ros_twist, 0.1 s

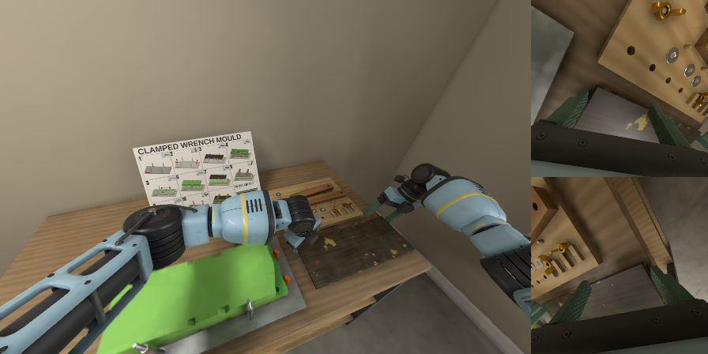R 576 -430 36, 1 37 -93, -1 -93 -37, 92. L 479 -135 33, 22 -26 -94, 58 -74 34, 92. Base. Head 0 40. Camera 154 0 581, 77 0 -64, 0 -100 0

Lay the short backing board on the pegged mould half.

right_twist: {linear: {x: 0.000, y: 0.001, z: 0.071}, angular: {x: 0.00, y: 0.00, z: 0.00}}
right_gripper: {position: 0.090}
left_twist: {linear: {x: 0.000, y: 0.000, z: 0.080}, angular: {x: 0.00, y: 0.00, z: 0.00}}
left_gripper: {position: 0.090}
cmd_vel: {linear: {x: 0.000, y: 0.000}, angular: {z: 0.00}}
head: {pan: 0.00, tilt: 0.00}
